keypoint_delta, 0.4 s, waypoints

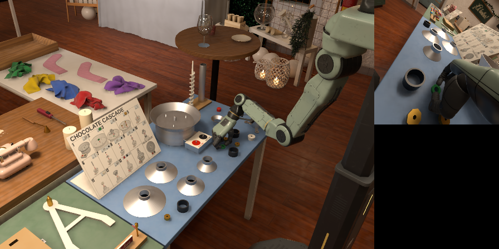R 214 1108 1429, 0 100 0, -84 0 -55, 10, tips 22 35 129, 24 75 131, 8 53 79, -13 49 71. Base. Camera 1113, 2 56 83, 100 -3 0

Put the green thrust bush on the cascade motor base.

R480447514491500494507500507t500502499i501496499m500500499r500501498
